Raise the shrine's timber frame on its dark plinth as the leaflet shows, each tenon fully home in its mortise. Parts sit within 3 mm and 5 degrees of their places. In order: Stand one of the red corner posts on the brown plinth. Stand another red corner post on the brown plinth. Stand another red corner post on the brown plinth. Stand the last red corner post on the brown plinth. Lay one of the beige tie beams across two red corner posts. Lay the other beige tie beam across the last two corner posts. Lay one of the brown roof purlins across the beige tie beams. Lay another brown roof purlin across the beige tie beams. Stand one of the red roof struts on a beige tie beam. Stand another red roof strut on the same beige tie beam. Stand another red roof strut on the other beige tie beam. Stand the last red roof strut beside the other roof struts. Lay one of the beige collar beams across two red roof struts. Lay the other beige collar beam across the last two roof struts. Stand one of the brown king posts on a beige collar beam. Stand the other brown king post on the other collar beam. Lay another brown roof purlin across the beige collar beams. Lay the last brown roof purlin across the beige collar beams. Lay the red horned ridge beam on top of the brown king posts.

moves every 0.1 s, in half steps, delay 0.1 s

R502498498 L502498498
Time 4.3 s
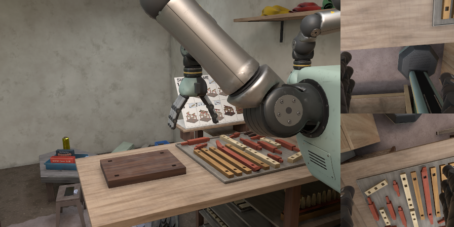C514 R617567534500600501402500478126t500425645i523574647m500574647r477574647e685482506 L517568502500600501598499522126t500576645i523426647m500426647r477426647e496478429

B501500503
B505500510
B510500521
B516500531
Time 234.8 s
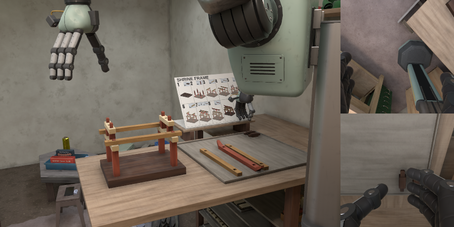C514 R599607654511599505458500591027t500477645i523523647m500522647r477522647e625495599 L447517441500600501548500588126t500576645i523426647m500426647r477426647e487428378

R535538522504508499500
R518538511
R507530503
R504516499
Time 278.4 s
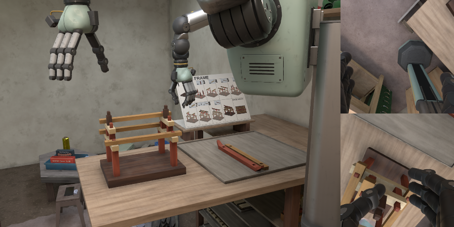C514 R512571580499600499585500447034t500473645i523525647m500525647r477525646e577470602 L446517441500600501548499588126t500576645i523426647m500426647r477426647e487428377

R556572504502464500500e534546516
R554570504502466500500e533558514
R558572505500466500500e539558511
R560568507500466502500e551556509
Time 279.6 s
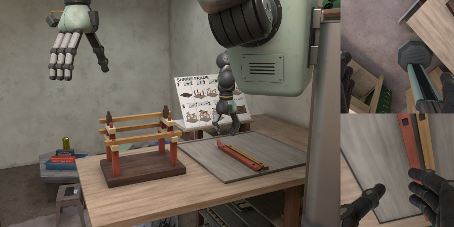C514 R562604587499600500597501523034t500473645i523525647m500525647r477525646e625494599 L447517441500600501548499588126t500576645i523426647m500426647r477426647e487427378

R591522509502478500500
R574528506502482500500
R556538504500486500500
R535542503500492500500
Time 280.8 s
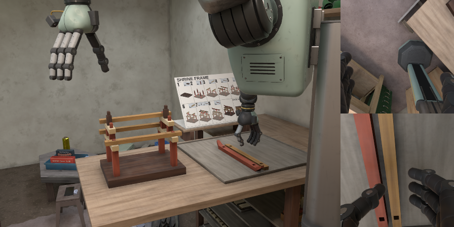C514 R581618589499600501593501537034t500473645i523525647m500525647r477525646e636494593 L447517441500600501548500588126t500576645i523426647m500426647r477426647e487427378

R497498496
hold
hold
R499512496
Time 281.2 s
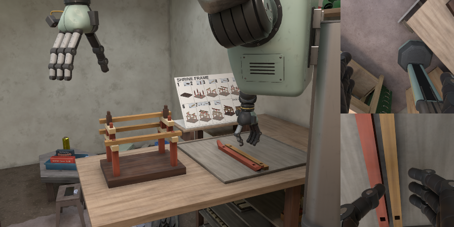C514 R581618589499600501593501537034t500473645i523525647m500525647r477525646e636494593 L446517441500600501548500588126t500576645i523426647m500426647r477426647e487427378

R499524494498500500500
R499530496
R500532498
R500528498
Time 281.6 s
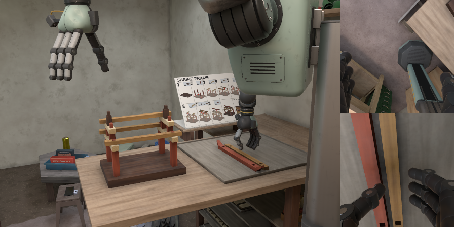C514 R580623588499600500593501537034t500473645i523525647m500525647r477525646e632495595 L446517441500600501548500588126t500576645i523426647m500426647r477426647e487427378

R501522496
R504516497500500500500
R502510498
R497504494
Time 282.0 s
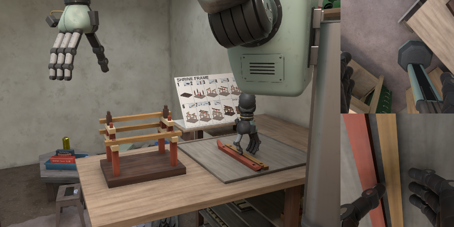C514 R580628588499600500593501537033t500474645i523525647m500525647r477525646e627497598 L446517441500600501548500588126t500576645i523426647m500426647r477426647e487427378

R491502494
R489500494
R489498494
R489498494
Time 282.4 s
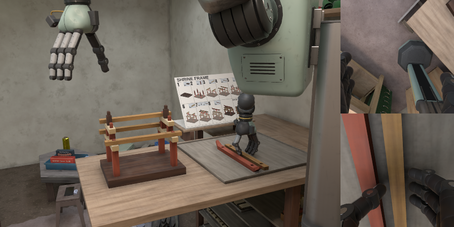C514 R578628587499600499593501537032t500474645i523525647m500525647r477525646e625498599 L446517441500600501548500588126t500576645i523426647m500426647r477426647e487427378

R491498494t500498500
R497498496
R504496499
R509498502
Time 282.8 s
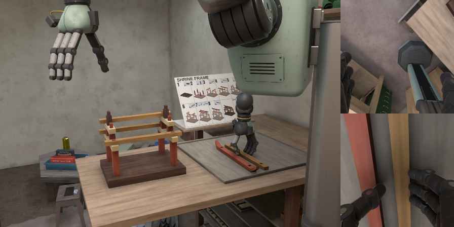C514 R577628587499600500593501537034t500473645i523525647m500525647r477525646e624498599 L446517441500600501548500588126t500576645i523426647m500426647r477426647e487427378

R511502502
R508506500t500501500
R502508500
R500510498
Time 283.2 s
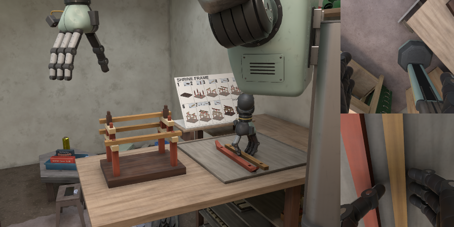C514 R578630587499600500593501537034t500473645i523525647m500525647r477525646e624498599 L446517441500600501548500588126t500576645i523426647m500426647r477426647e487427378

R502510498e494510499
R502506498
hold
hold
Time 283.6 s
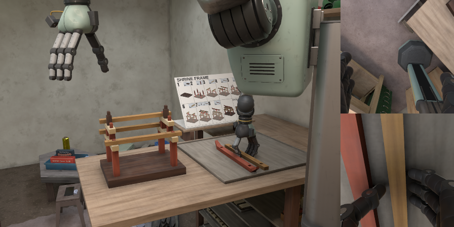C514 R578631587499600500593501537033t500474645i523525647m500525647r477525646e624499599 L446517441500600501548500588126t500576645i523426647m500426647r477426647e487427378

Rt500501500i500498500m500497499r500499500
Rt500505500i500495500m500494499r500495500
Rt500508500i500492500m500495500r500492500
Rt500504500i500495500m500496500r500495500
Rt500504500i500495500m500496500r500495500
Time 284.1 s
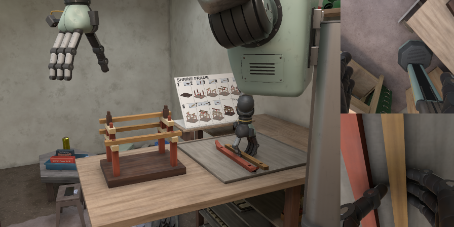C514 R578631587499600500593501537024t500478645i523519647m500520646r477520647e624499599 L446517441500600501548500588126t500576645i523426647m500426647r477426647e487427378

Rt500499500i500499500m500495500r500495500
Rt500504499i500498500m500499500r500498500
Rt500513495i500494498m500495498r500495498
Rt500521491i500490496m500492496r500492496
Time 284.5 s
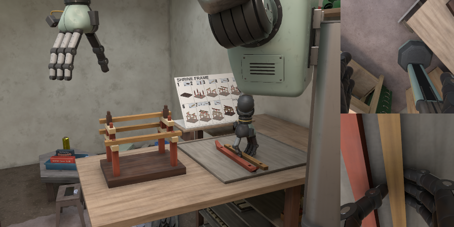C514 R578631587499600500593501537020t500480645i523518647m500518647r477518647e624499599 L446517441500600501548500588126t500576645i523426647m500426647r477426647e487427378

Rt500520491i500490496m500491496r500491496
Rt500519492i500489496m500490496r500490496
Rt500519492r500489496
Rt500520492i500488496m500489497
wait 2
R500482498
R496466499
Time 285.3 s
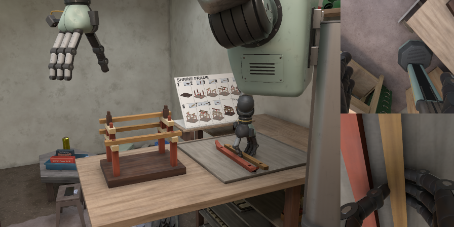C514 R578631587499600500593501537018t500481644i523517646m500517646r477518646e624499599 L446517441500600501548500588126t500576645i523426647m500426647r477426647e487427378

R486454503500496500500
R474446505500492500500t500518492i500489496m500490496
R453444509500490500500
R435446510500486500500
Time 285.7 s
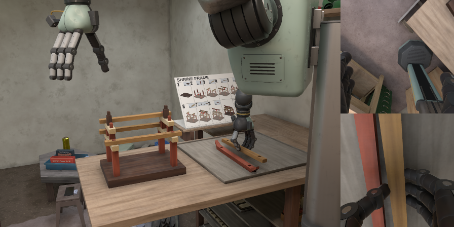C514 R574620588499600500591501541018t500481644i523517646m500517646r477518646e627496598 L447517441500600501548500588126t500576645i523426647m500426647r477426647e487427378

R418450508500480500500
R407452506500478500500
R407454502500476500500
R408450499500472500500
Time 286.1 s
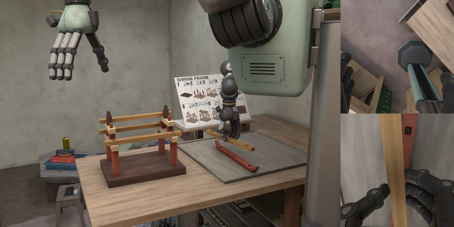C514 R555610591499600500584501554018t500481644i523517646m500517646r477518646e615497602 L446517442500600501548500588126t500576645i523426647m500426647r477426647e487427378

R418440495502472500500
R425428492502470500500e438482514
R435416490500468500500e447474510
R445410490500468500500
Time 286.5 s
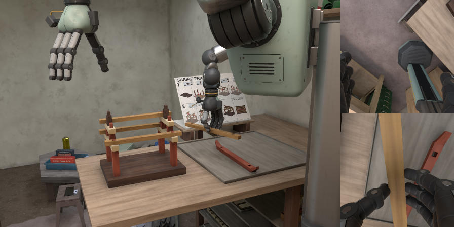C514 R538596590499600500570501572018t500481644i523517646m500517646r477518646e602494605 L446517441500600501548500588126t500576645i523426647m500426647r477426647e488427378

R453406489500468500500e458464506 Le497500505
R455404488502466500500e458448504
R457404488502464500500e453434499
R456404484500466500500e452422493
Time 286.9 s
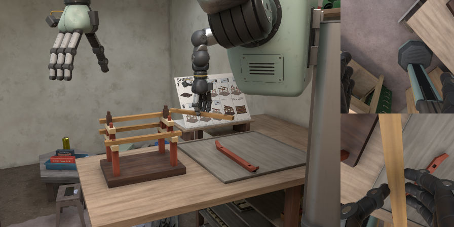C514 R527575588498600501549500587018t500481644i523517646m500517646r477518646e594483605 L446517441500600501548500588126t500576645i523426647m500426647r477426647e488427378

R453408480500466500500e449418487
R447410478502466500500e443412480
R439420471502466500500e434414474
R432430464500466500500e428420467
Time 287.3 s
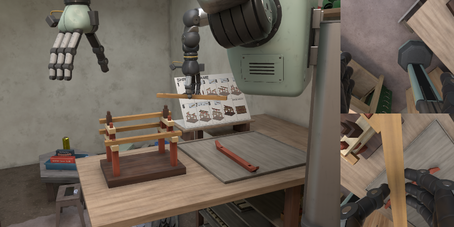C514 R516556584498600501525499597018t500481644i523517646m500517646r477518646e583465601 L446517441500600501548500588126t500576645i523426647m500426647r477426647e488427378

R423446458500466500500e419434463
R416460453502468500500
R413480450500470500500
R411496448500470500500
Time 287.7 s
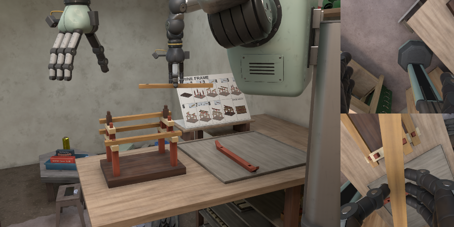C514 R498545574498600502500498600018t500481644i523517646m500517646r477518646e564454593 L446517441500600501548500588126t500576645i523426647m500426647r477426647e488427378

R415512449500472502500
R419526448500474502500
R427544451500476502500
R436556453500480502500
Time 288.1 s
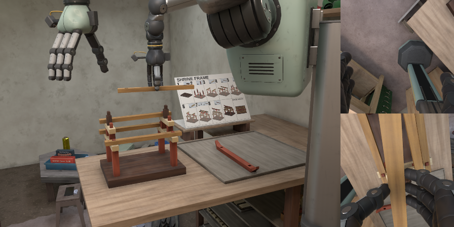C514 R479549563498600502479498598018t500481644i523517646m500517646r477518646e545456584 L446517441500600501548500588126t500576645i523426647m500426647r477426647e488427378

R452562462500484502500
R466562474500486502500
R481554483500492502500
R490546488500496502500
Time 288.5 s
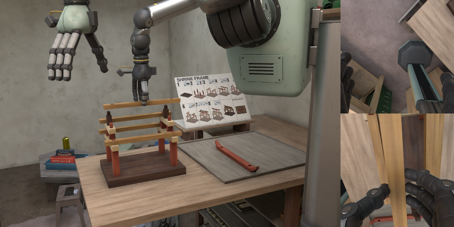C514 R468563556498600502467498594018t500481644i523517646m500517646r477518646e533463578 L446517441500600501548499588126t500576645i523426647m500426647r477426647e488427377

R497534494
R500524498
R502512500
hold
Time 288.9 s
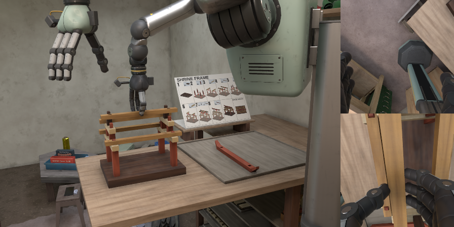C514 R467570554498600502466497594018t500481644i523517646m500517646r477518646e531467577 L446517441500600501548499588126t500576645i523426647m500426647r477426647e488427377

hold
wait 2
R504498501
R507498503
hold
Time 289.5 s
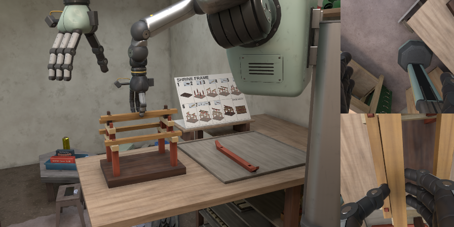C514 R467570555498600502466497594018t500481644i523517646m500517646r477518646e531467578 L446517441500600501548499588126t500576645i523426647m500426647r477426647e488427377

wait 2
R502500500
R502502498502500500500
R504504497502500498500
R504506499
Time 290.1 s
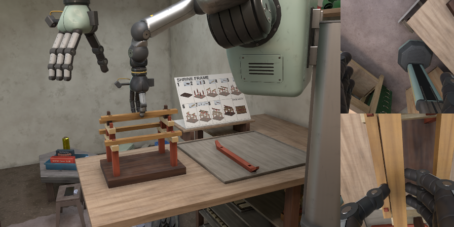C514 R467571554498600503466497594018t500481644i523517646m500517646r477518646e531467577 L446517441500600501548499588126t500576645i523426647m500426647r477426647e488427377

R504506499
R504506499
R504508499
R502508502
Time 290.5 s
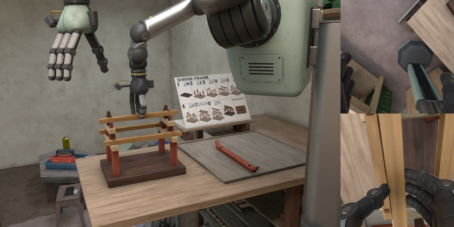C514 R467573554499600503466497594018t500481644i523517646m500517646r477518646e530468577 L446517441500600501548499588126t500576645i523426647m500426647r477426647e488427377

R502508502
R502508500
R504508499
R504506499
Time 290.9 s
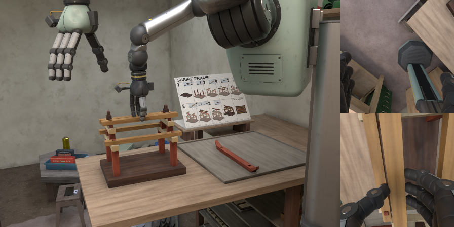C514 R467575554499600503466497594018t500481644i523517646m500517646r477518646e530470577 L446517441500600501548499588126t500576645i523426647m500426647r477426647e488427377

R502508500
R502508500
R504508501
R504508501
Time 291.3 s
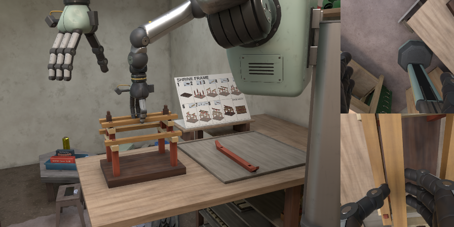C514 R467577554499600503466497594018t500481644i523517646m500517646r477518646e529471577 L446517441500600501548499588126t500576645i523426647m500426647r477426647e488427377

hold
R502500500
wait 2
Rt500514495i500491497m500492497r500492497
Rt500505498i500497499m500497499r500497499
Rt500499500i500501500m500501500r500501500
hold
Ri500501500m500501500r500501500
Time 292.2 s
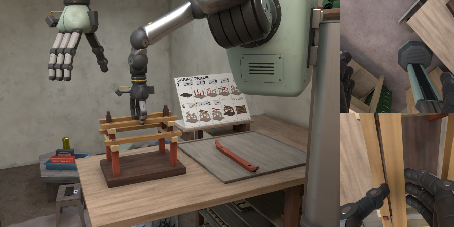C514 R467578554499600503466497594022t500479644i523519647m500519646r477519646e529471577 L446517441500600501548499588126t500576645i523426647m500426647r477426647e488427377

Rt500499500i500501500m500501500r500501500
Rt500498500i500502500m500502500r500502500
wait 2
R506486499t500496500i500504500m500504500r500504500
R511474496i500504500
R522466490500502500500
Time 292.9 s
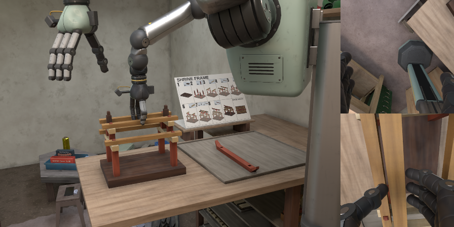C514 R467576554499600503466497594028t500476644i523522647m500523646r477523646e530470577 L446517441500600501548499588126t500576645i523426647m500426647r477426647e488427377

R539466482500506500500
R557472479500514500500m500501500
R575482479500520500500t500499501
R589494485498526500500
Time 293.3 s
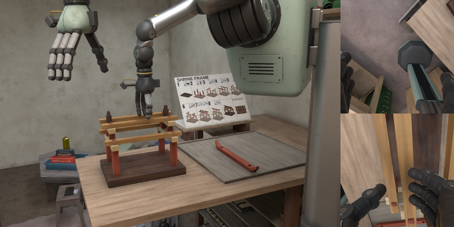C514 R477570550498600503473497596033t500474644i523525647m500525646r477525646e537466582 L446517441500600501548499588126t500576645i523426647m500426647r477426647e488427377

R598502491498532500500
R600506499498534500500
R594510504498534500500
R587512510498536498500
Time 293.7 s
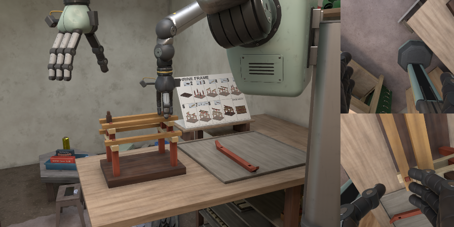C514 R497571549498600502497498600034t500473645i523525647m500525646r477525646e549468592 L446517441500600501548499588126t500576645i523426647m500426647r477426647e488427377

R584514512500536498500
R578516515500534500500e554512528
R576516516498534500500
R575516518498534500500
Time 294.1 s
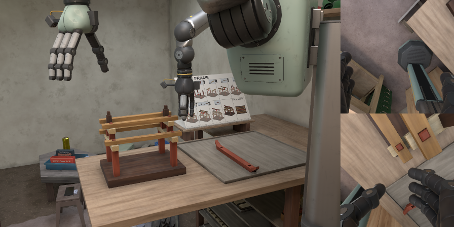C514 R515574552498600502524499597034t500473645i523525647m500525646r477525646e563471599 L446517441500600501548499588126t500576645i523426647m500426647r477426647e488427378

R575520520500536498500
R571522521500536498500
R570522523500534500500
R568524526500534500500
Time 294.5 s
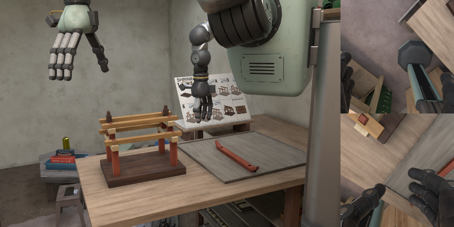C514 R530579556499600501549500587034t500473645i523525647m500525646r477525646e578477604 L446517441500600501548499588126t500576645i523426647m500426647r477426647e487427378

R570528525500536500500
R568530528498534500500
R567534530498534500500
R566542534500534500500e597548494
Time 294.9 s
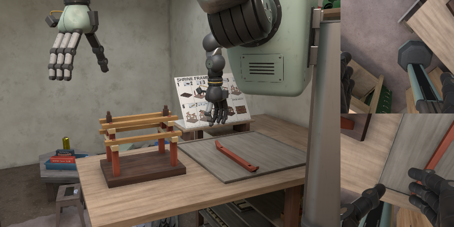C514 R545586562499600500570501571034t500473645i523525647m500525646r477525646e599485605 L446517441500600501548499588126t500576645i523426647m500426647r477426647e487427378

R564550539500536498500e599550483
R559556544500534498500e590542479
R556562546500532500500
R547566544500528500500
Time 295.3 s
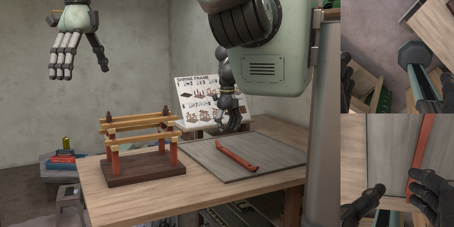C514 R557596570499600499585501553034t500473645i523525647m500525646r477525646e615493602 L446517441500600501548499588126t500576645i523426647m500426647r477426647e488427378

R535564542500524500500
R525556536502516500500
R517550527502510500500
R509540517
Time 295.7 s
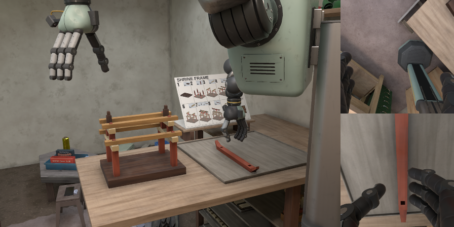C514 R565611581500600499593501536034t500473645i523525647m500525646r477525646e622496600 L446517441500600501548499588126t500576645i523426647m500426647r477426647e487427378

R506530509500502502500
R505516503
hold
hold
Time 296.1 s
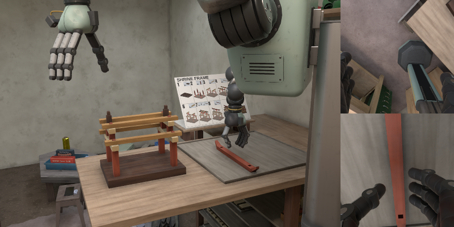C514 R566617583499600499594501534034t500473645i523525647m500525646r477525646e621497600 L446517441500600501548500588126t500576645i523426647m500426647r477426647e487427378

hold
hold
R500498498
R497498496
R497498496
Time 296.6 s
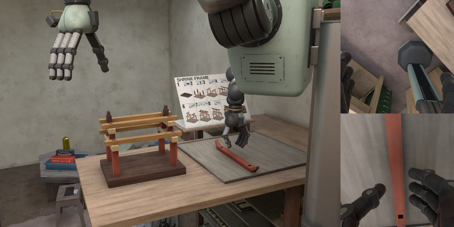C514 R566617583499600499594501534034t500473645i523525647m500525646r477525646e621497600 L446517441500600501548499588126t500576645i523426647m500426647r477426647e487427378

hold
hold
R501516496e490510502
R503532495
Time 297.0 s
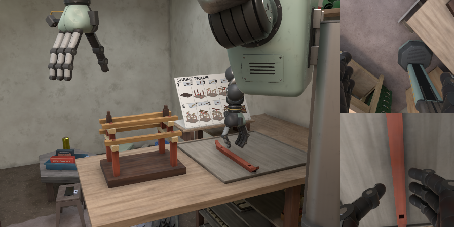C514 R565618583499600499594501534034t500473645i523525647m500525646r477525646e620498601 L446517441500600501548500588126t500576645i523426647m500426647r477426647e487427378

R504540497
R502540500500500500500
R502536498
R502530498
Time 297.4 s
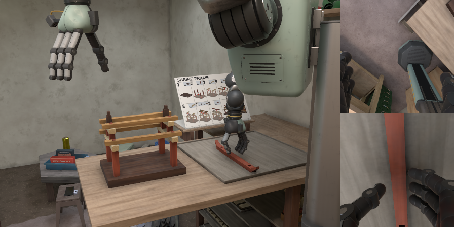C514 R566627582499600499594501534034t500473645i523525647m500525646r477525646e614501602 L446517441500600501548500588126t500576645i523426647m500426647r477426647e487427378

R502522498
R501514496e498514498
R502506498
hold
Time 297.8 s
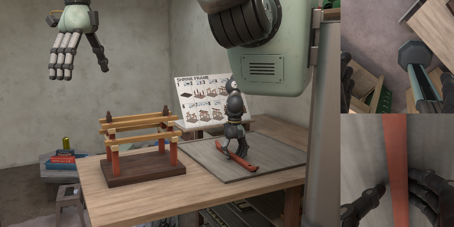C514 R565631582499600499594501534034t500473645i523525647m500525646r477525646e613503602 L446517441500600501548500588126t500576645i523426647m500426647r477426647e487427378

hold
R502498498t500503500i500498500m500499500r500499500
Rt500506500i500495500m500495500r500495500
Ri500495500
Rt500506500i500495500m500495500r500495500
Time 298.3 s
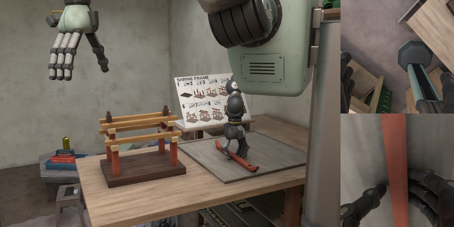C514 R566631582499600499594501534028t500477645i523522647m500523646r477522646e613503602 L446517441500600501548499588126t500576645i523426647m500426647r477426647e487427378

Rt500505500i500501500m500495500r500495500
Rt500501500m500495500r500498500
Rt500508497i500495499m500497499r500497499
Rt500515494i500491498m500494498r500493498
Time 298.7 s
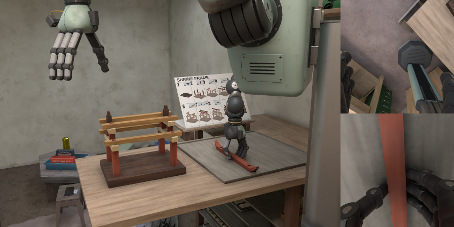C514 R566631582499600499594501534022t500479646i523521647m500520647r477520647e613503602 L446517441500600501548500588126t500576645i523426647m500426647r477426647e487427378

Rt500518492i500489497m500492497r500491497
Rt500516493i500491497r500492497
Rt500516494m500491497r500491497
Rt500515494
